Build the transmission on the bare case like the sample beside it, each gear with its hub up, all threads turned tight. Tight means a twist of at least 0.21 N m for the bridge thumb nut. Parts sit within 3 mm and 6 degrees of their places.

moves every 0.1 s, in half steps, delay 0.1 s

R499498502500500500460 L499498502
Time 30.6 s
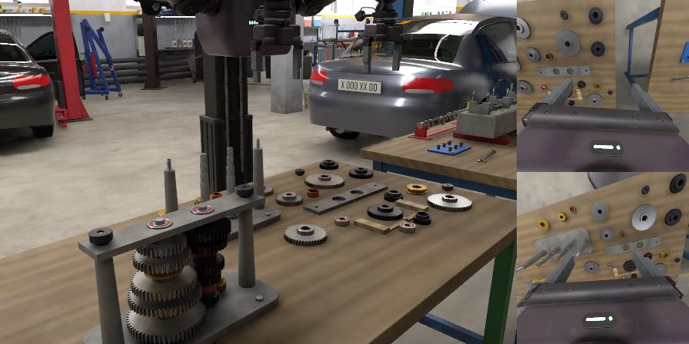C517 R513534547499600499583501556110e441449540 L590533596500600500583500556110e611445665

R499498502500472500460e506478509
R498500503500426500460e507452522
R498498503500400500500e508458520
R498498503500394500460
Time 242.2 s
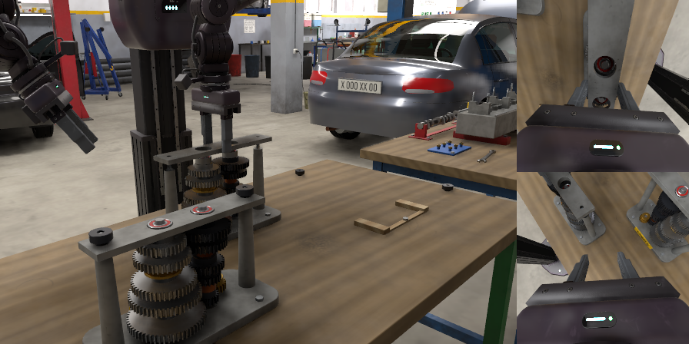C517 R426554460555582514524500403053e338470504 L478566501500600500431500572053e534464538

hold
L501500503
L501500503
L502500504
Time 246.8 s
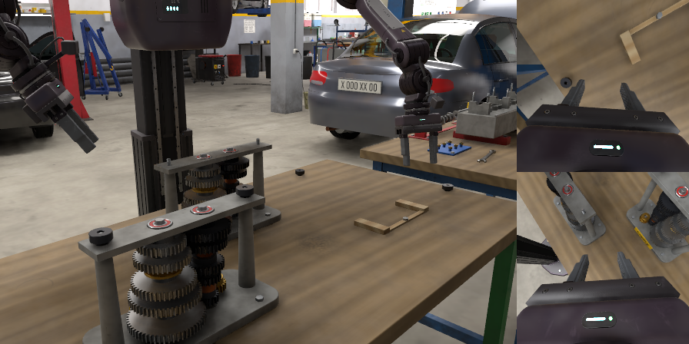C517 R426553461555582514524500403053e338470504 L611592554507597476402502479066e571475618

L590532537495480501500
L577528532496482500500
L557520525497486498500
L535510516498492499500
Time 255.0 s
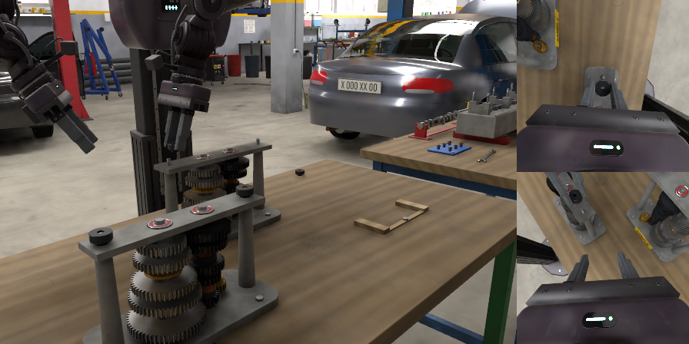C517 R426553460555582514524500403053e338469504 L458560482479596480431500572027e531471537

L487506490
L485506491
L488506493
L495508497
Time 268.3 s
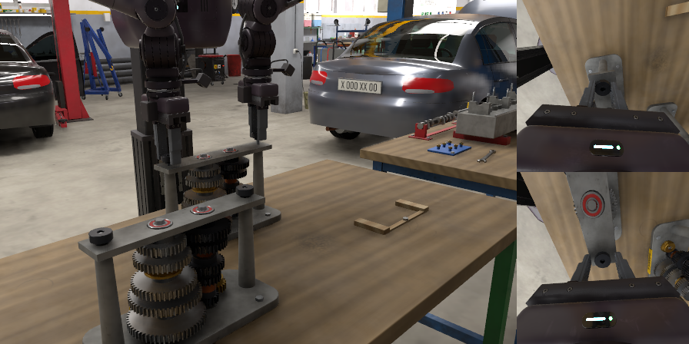C517 R456566480501600500568500427044e388468471 L501565523499600500548500412027e557464559

R501498503500498500500
R501498503
hold
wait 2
R501498503500500500460
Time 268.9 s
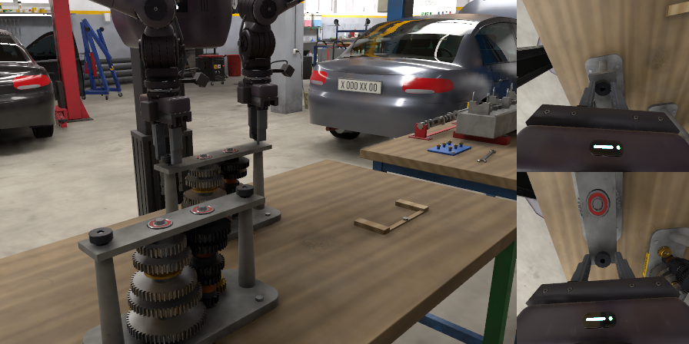C517 R456566480500600500570500428044e388468471 L501565523499600500548500413027e557464559

R501498503500500500460
R499498502500500500460
hold
R500500504500500500471
R501500503
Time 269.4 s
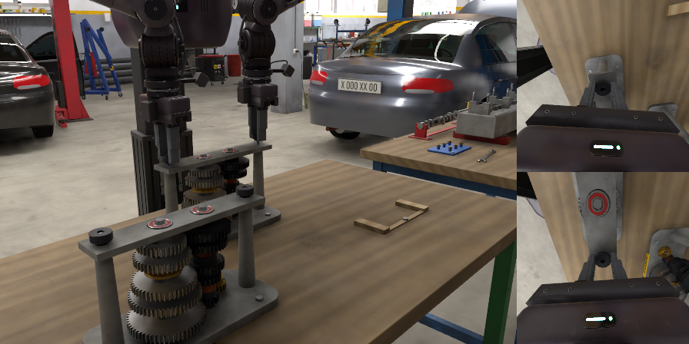C517 R456566480500600500570500428027e388468471 L501565523499600500548500413027e557464559

L501502503
L501508503
R501502503500524500500 L501508503500524500500
R499502502500566500500 L500504504500566500500e490484489
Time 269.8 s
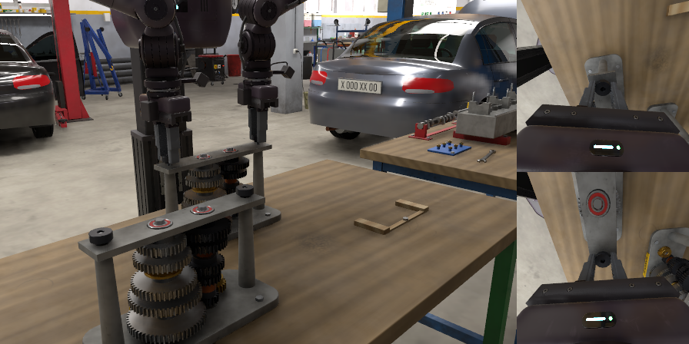C517 R456566480500600500564500424027e388468471 L501566523499600500542500409027e557465559

R499502502500594500500 L501502503500596500500
R499502502500602500500 L501502503500604500500
R499502502500604500500 L501502503500604500500
R499502502502604501500 L501502503500606500500e486474489
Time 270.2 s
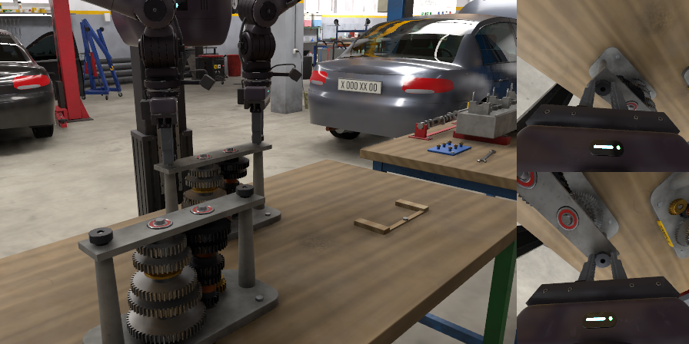C517 R456566480501600500505500400027e387470471 L501566523499600500477500403027e555461557

R499502502502602501500e505502499 L500502504500606500500
R499502502502602501500e508494498 L500502504500604500500
R499502502502604501500 L500502504500606500500
R499502502502604501500e503504499 L501502503500606500500
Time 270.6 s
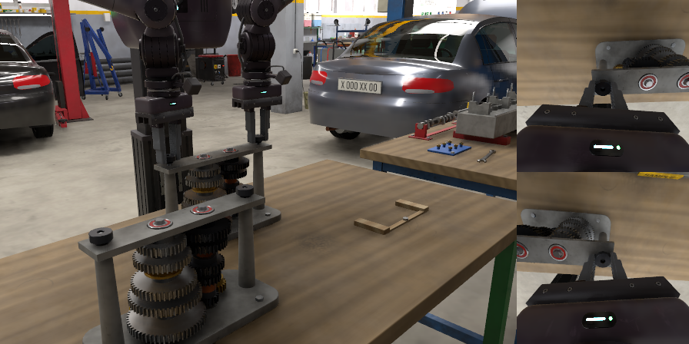C517 R456566480500600499425500433027e387472471 L501566523500600500409500458027e552454555

R500502504500602500500e508490498 L501502503500606500500
R500502504500602500500 L501502503500606500500
R500502504502602501500 L501502503500604500500
R500502504502604501500e503506499 L501502503500604500500
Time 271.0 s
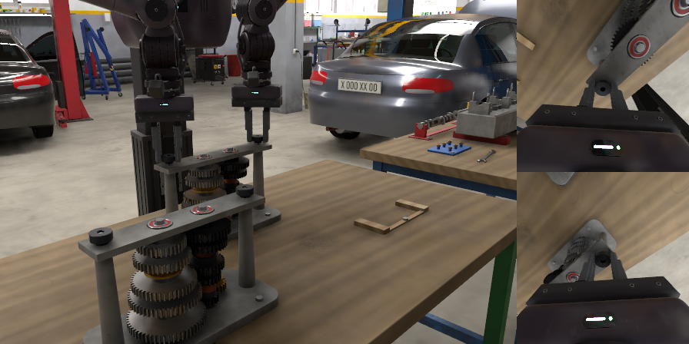C517 R456566480500600499400500505027e387472471 L501566523500600500407500536027e548448553

R500502504500604500500e505490499 L501502503500606500500e491490495
R500502504502602501500 L501502503500606500500
R501502503502602501500 L501502503500606500500e503506499
R501502503501602498500e503496499 L501502503500606500500
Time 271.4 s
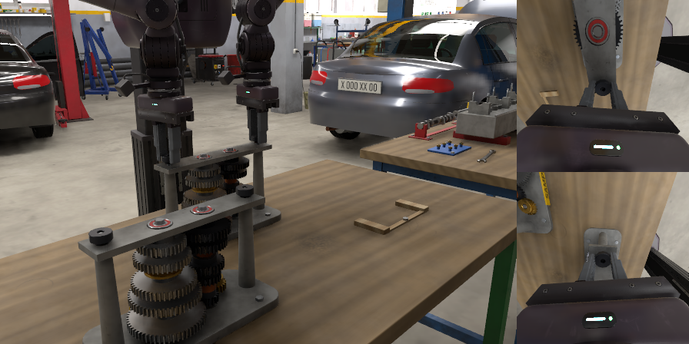C517 R456566480499600500434500575027e388472471 L501566523501600500462500593027e547446552

R501502503501604498500 L501502503502604501500e502502501
R501502503503604499500 L501502503500604500500
R501502503502602501500e500510500 L501502503500606500500
R501502503501602498500e503492499 L501502503500606500500
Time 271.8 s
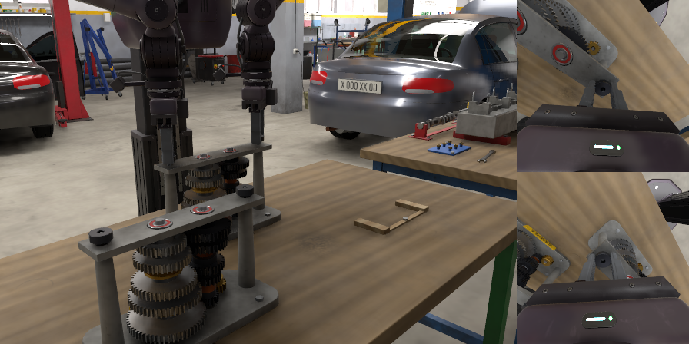C517 R456566480499600500497500600027e387472471 L501566523500600500531500595027e546446552

R501502503501604498500 L501502503500580500500e487486495
R501502503502604501500e500508500 L501500503500538500500
R501502503502602501500
R501502503501602498500
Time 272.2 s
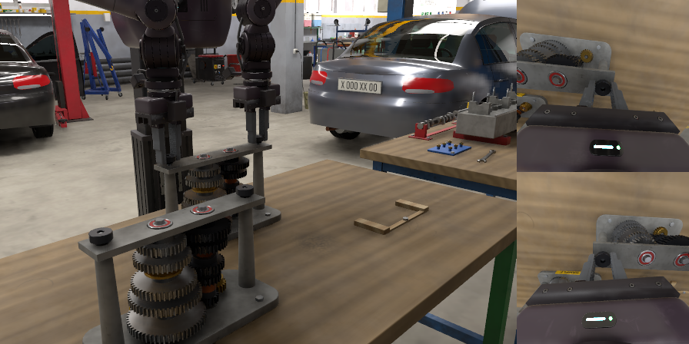C517 R456566480500600500575500566027e387473471 L501566523500600500571500570027e543442551

R501502503501580498500e497506501
R499502502500536500500
R501502503500508500500
hold
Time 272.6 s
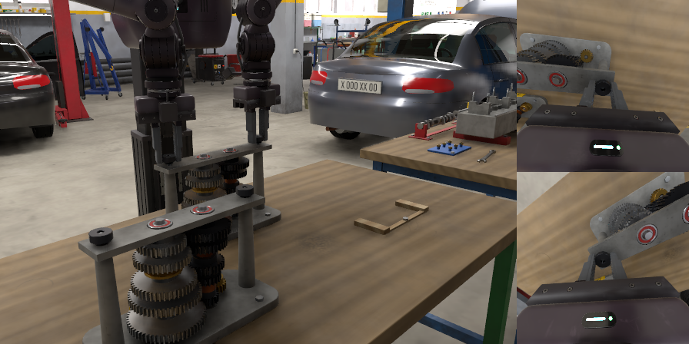C517 R456566480500600500594500535027e387473471 L501566523500600499571500571027e543442551

hold
R499502502501500498510 L501502503500500500510
R499502502501500498509 L501502503500500500509
R499502502500498500500
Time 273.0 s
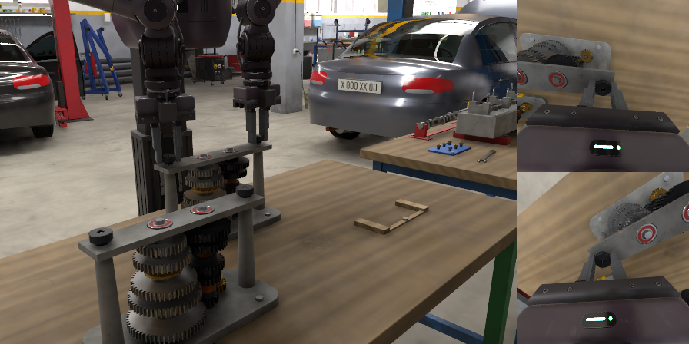C517 R456566480500600500594500534027e387473471 L501566523500600499571500570027e543442551

hold
R501498503
hold
R500498504500476500500 L500498504500476500500
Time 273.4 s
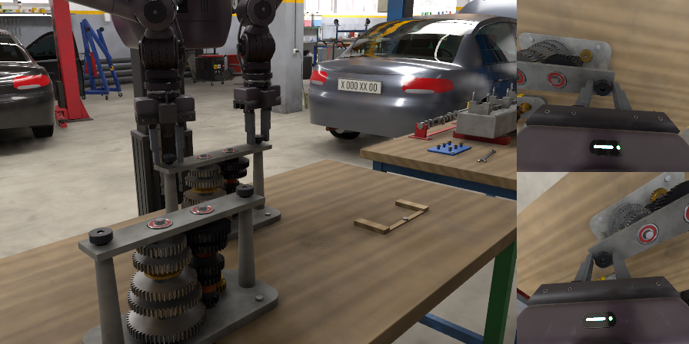C517 R456567480500600500594500535036e387473471 L501567523500600500571500571036e543442551

R501498503500436500500 L501498503500434500500
R501498503500408500500 L501498503500408500500
R501498503498398499500 L501498503500400500500
R501498503498398499500e508484498 L501500503500398500500
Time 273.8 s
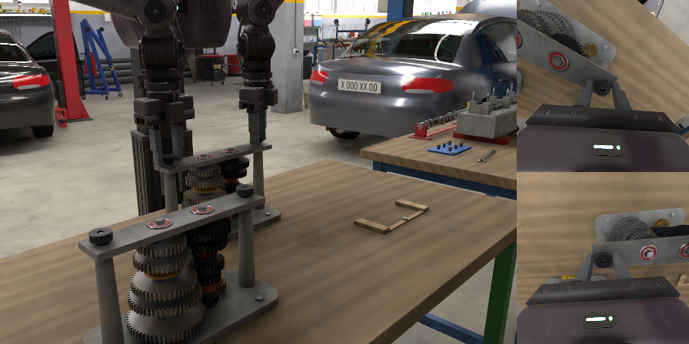C517 R456567480500600500556500583036e387472471 L501567523500600500516500599036e547447553

R501498503500398500500 L499500502500398500500
R501498503500398500500 L499498502498398499500
R501498503500398500500e508486498 L501498503498398499500
R501498503500398500500 L501498503500398500500
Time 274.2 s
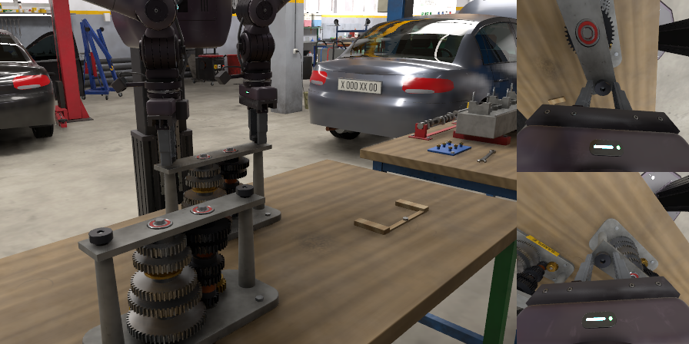C517 R456567480500600501490499600036e388470471 L501567523500600500450500586036e550452554

R501498503498400499500 L501498503500400500500e512522507
R500500504498398499500e510484499 L501498503500400500500
R499498502500398500500 L498500503500398500500
R499498502500398500500 L501500503500398500500
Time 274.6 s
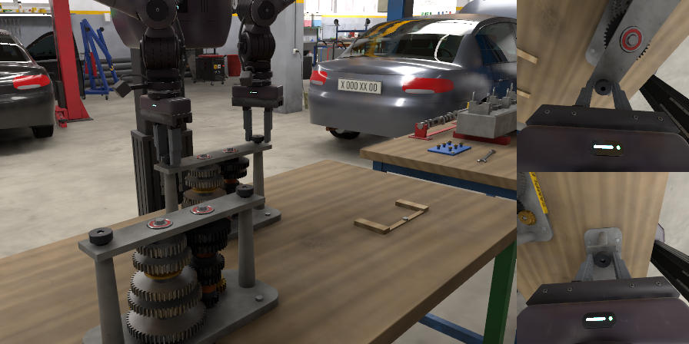C517 R456566480499600500417499556036e390465471 L501566523500600500401500516036e554459556

R501498503498398499500e510484499 L501498503500398500500e509522508
R501498503498398499500 L498498503500398500500
R501498503500400500500 L499498502498400499500
R499498502500398500500e512480500 L501500503499398497500
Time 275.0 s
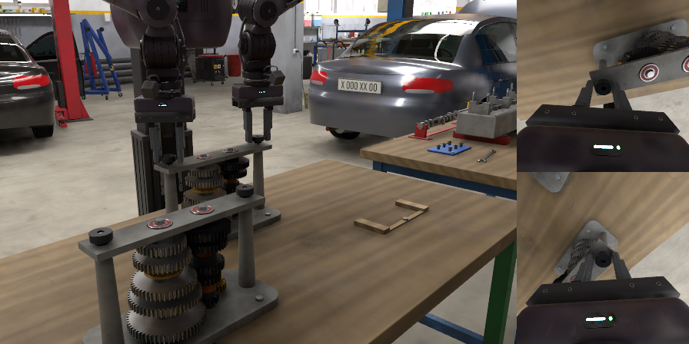C517 R456566480500600500402500481036e391462471 L501566523500600500419500442036e556464558

R501498503500398500500 L499498502500398500500
R501498503498398499500 L499498502500398500500e504516505
R501500503498398499500e503498499 L501500503500398500500
R499498502500398500500 L499498502500398500500
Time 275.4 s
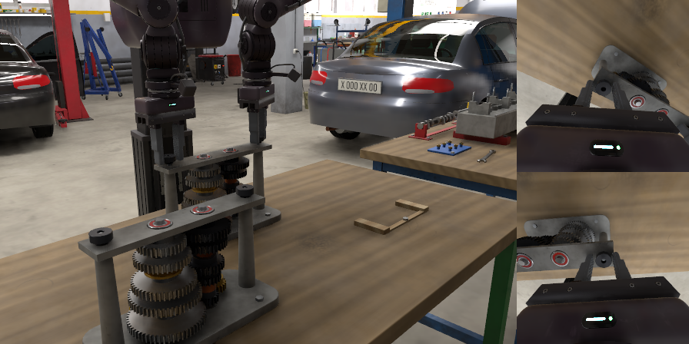C517 R456566480500600499437499423036e393459471 L501566523500600500474500403036e557467559

R498498503500400500500 L498498503500400500500e502506501
R499498502500400500500e500508500 L499498502500400500500e500494496
R501498503500398500500 L501500503500398500500
R499500502501398498500 L499498502500398500500e499500497
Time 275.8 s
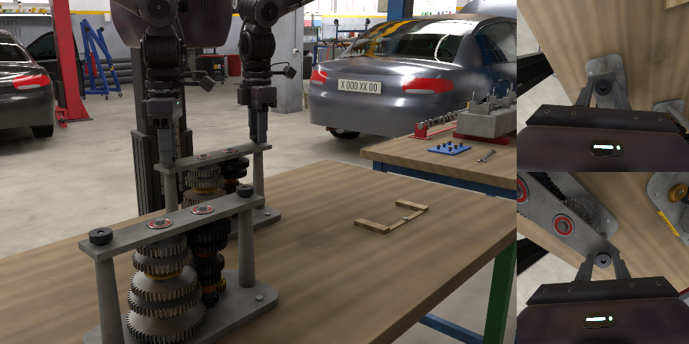C517 R456566480500600500509500400036e393459471 L501566523500600500550500413036e558469560

R499498502498398499500e498504499 L499498502500398500500e498492496
R501498503498398499500 L501498503500398500500
R500500504500398500500 L500498504500398500500
R501498503500422500500 L501500503500422500500e502514504
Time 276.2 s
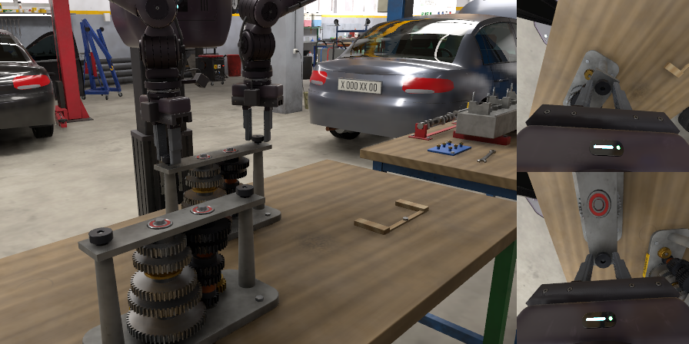C517 R456566480500600500577500436036e392459471 L501566523500600500597500474036e558469560

R501498503500464500500 L501500503500462500500
R499498502500492500500
hold
hold
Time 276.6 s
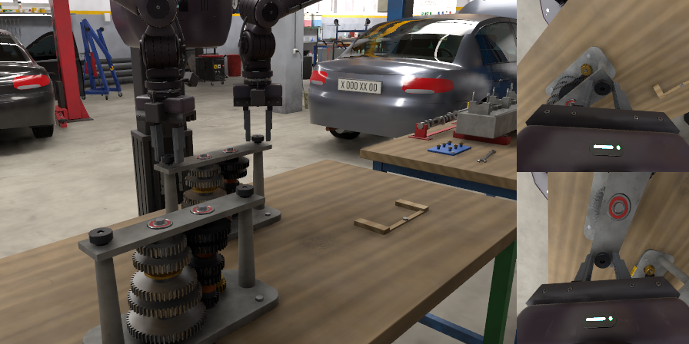C517 R456566480500600500591500458036e393457471 L501566523500600500600500500036e558471560

R499498502500500500464 L499498502500502500464
hold
hold
L501500503
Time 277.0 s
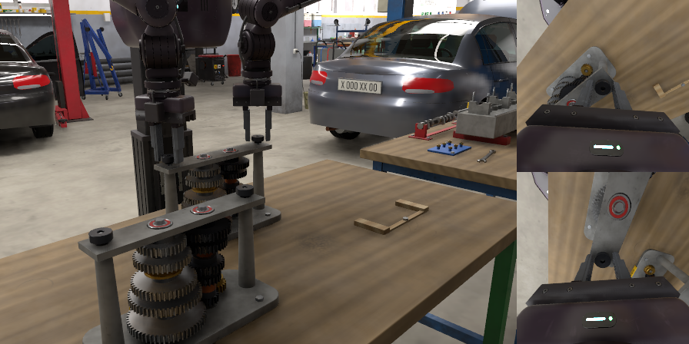C517 R456566480500600501591500458036e393457471 L501566523500600500600500499036e558471560

hold
hold
R501500503500524500500 L501500503500524500500
R501500503500566500500 L501500503500566500500
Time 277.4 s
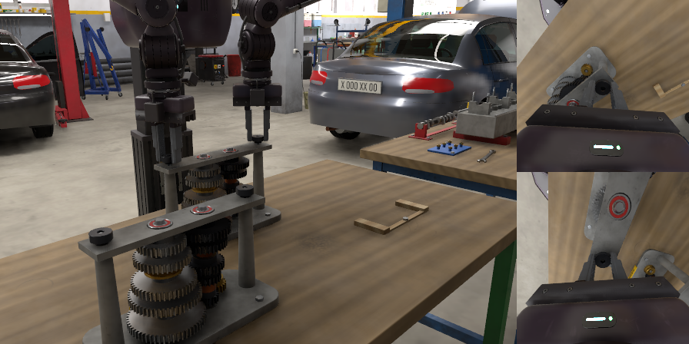C517 R456566480500600501587500452027e393458471 L501566523500600500600500492027e558471560

R501500503500592500500 L501500503500596500500e495480492
R499500502500600500500 L501500503500604500500
R499500502500602500500 L501500503500604500500
R499500502501602503500e500514500 L501500503500606500500e495476490
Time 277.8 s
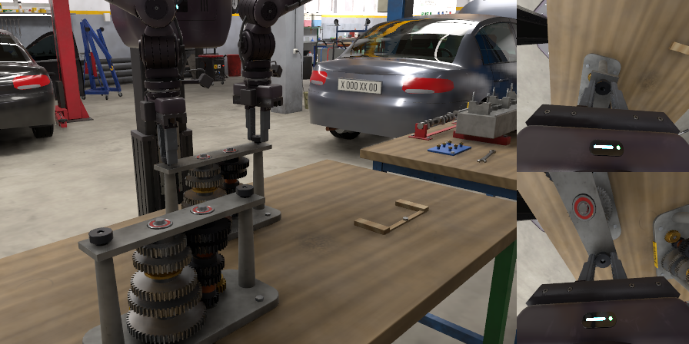C517 R456566480501600500541500409027e391461471 L501566523500600500573500432027e558468559

R498500503502602501500 L500500504500606500500
R498500503502602501500 L500500504500606500500
R498500503502602501500 L500500504500606500500e492476493
R498500503502602501500 L500500504500606500500
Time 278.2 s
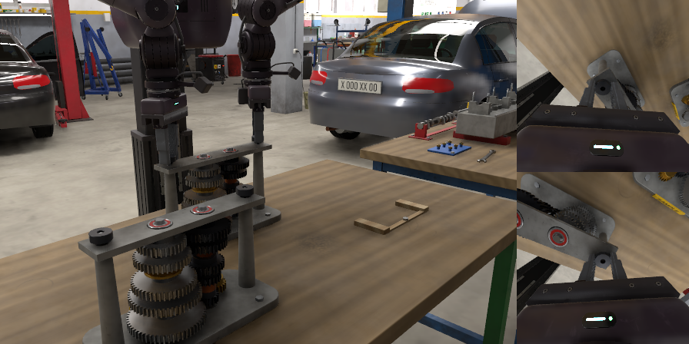C517 R456566480501600499464500407027e390465471 L501566523500600500501500400027e556463558

R498500503502602501500e503510499 L500500504500606500500
R498500503502602501500 L500500504500606500500
R500500504502602501500 L500500504500606500500
R500500504502602501500 L500500504500604500500e486474492
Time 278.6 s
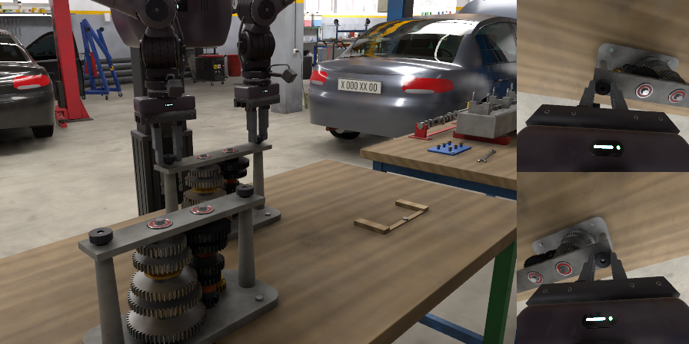C517 R456566479500600499405500469027e389468471 L501566523500600500421500439027e553456556

R500500504503602499500 L500500504500606500500
R500500504503604499500e497514501 L500500504500606500500
R500500504502602501500 L501500505500604500500
R500500504502602501500 L501500505500606500500
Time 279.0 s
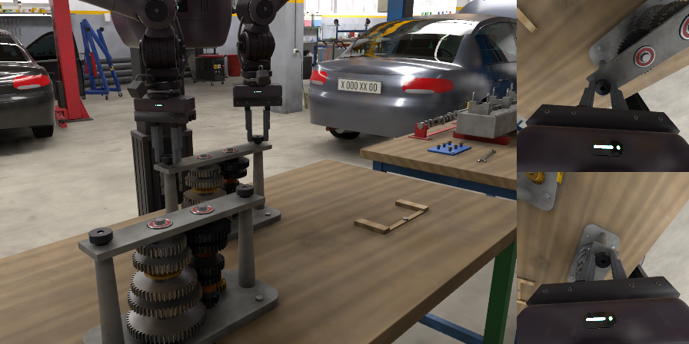C517 R456566479499600499411500545027e388472471 L501566523500600500401500515027e550450554

R500500504501602498500e503498499 L501500505500606500500e477470491
R500500504501602498500e505488499 L501500505500606500500e482482491
R500500504503602499500 L501500505501606498500e495496497
R502500504502602501500 L501500505500606500500
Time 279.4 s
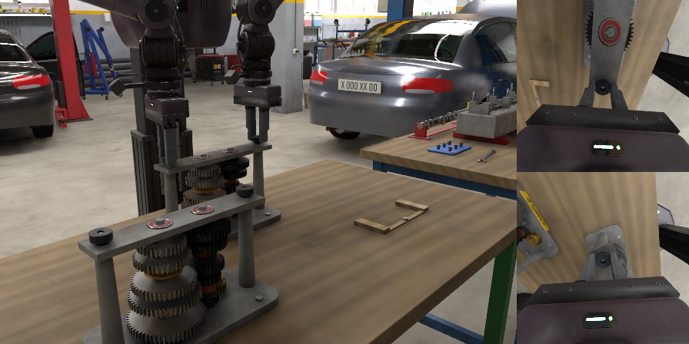C517 R456566480500600500469500595027e387472471 L500566523500600500443500582027e547446553

R502500504500604500500e503500499 L502500504500606500500e498500499
R502500504501602498500e505490499 L502500504501606498500e499502497
R501500503502602501500 L502500504500606500500e501506498
R501500503500602500500 L502500504500606500500
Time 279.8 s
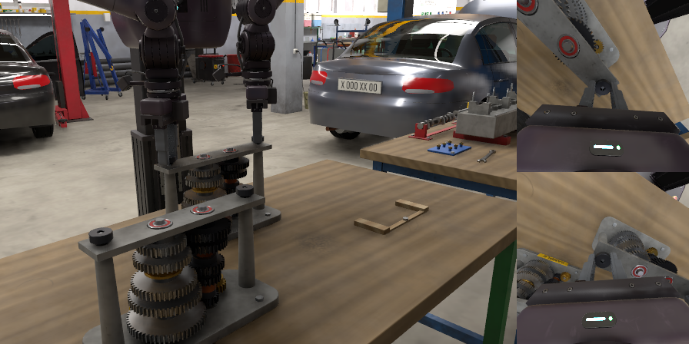C517 R456566480500600500546500589027e388472471 L500566523500600500521500598027e547445553

R501500503500602500500 L502500504501604498500
R502500501501602498500 L502500504501604498500
R502500501500580500500 L502500504500582500500
R500500500500538500500 L502500504500538500500
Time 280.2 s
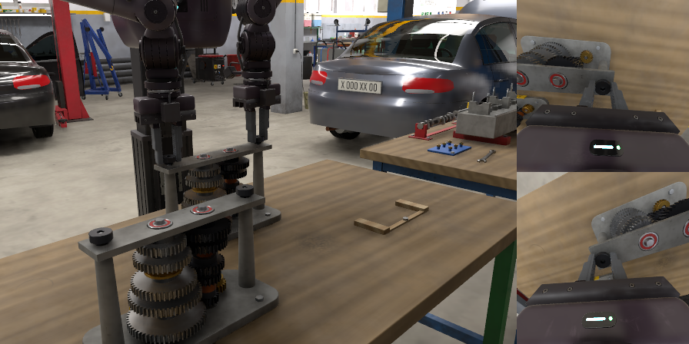C517 R456566480500600500593500537027e387475471 L500566523500600500581500559027e543441551

hold
hold
R500500500500498500510 L502500504500500500510
R500500500500498500509 L502500504500500500509
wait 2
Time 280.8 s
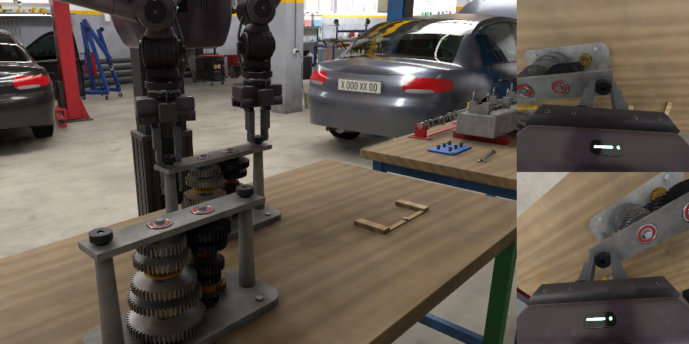C517 R456566480500600500594500533027e386475471 L500566523500600500584500555027e543441551

hold
L499498502
R501496505500492500500 L499498502500492500500
R500496504500456500500e504488498 L499498502498456499500
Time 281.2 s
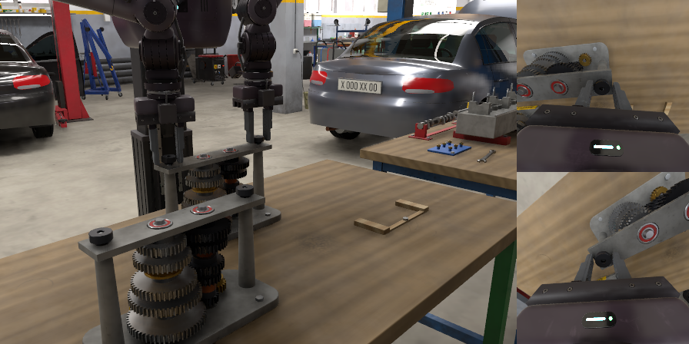C517 R456567480500600500594500534036e386475471 L501566523500600500583500556036e543441551

R501498503500418500500 L499498502498418499500
R502500504500402500500 L500500504500402500500
R501498503500398500500e508488498 L501500503500398500500
R499498502500398500500 L501500503500398500500
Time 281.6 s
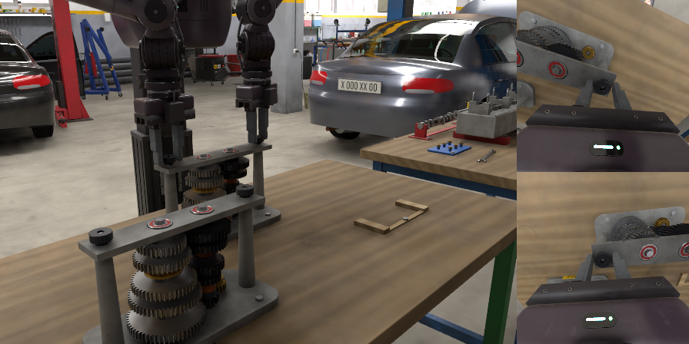C517 R456567480500600500565500576036e387473471 L501566523500600500545500589036e546445552

R501498503499398497500e508482498 L499500502500398500500
R501500503499398497500 L499498502500398500500
R501498503500398500500 L501498503500398500500
R498498503499398502500 L501498503498398499500e513522505
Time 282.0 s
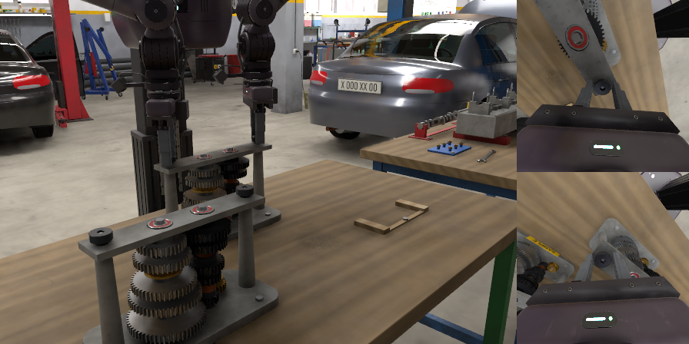C517 R456567480500600501482500598036e388469471 L501566523500600500459500591036e552453555

R501498503498400499500 L501500503498400499500
R501498503498398499500 L501500503500398500500
R501498503500398500500e508482498 L499500502500398500500
R501498503500398500500 L499498502500398500500
